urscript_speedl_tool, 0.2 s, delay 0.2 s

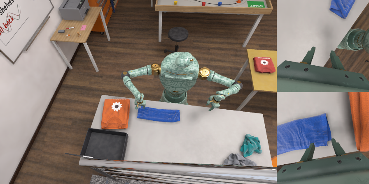R -122 1663 853, 0 100 -1, -98 0 19, 56. L 526 1545 762, -24 97 -4, -18 0 98, 50. Base. Camera 1766, -8 85 53, 100 9 0

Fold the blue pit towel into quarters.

speedl(in_tool([0.019, 0.020, 0.108, 0.11, -0.02, 0.00]), a=5) # right
rq_move(111) # right
speedl(in_tool([0.000, 0.000, 0.000, 0.00, 0.00, 0.00]), a=5) # left
rq_move(138) # left
set_base([0.000, 0.000, 0.00])
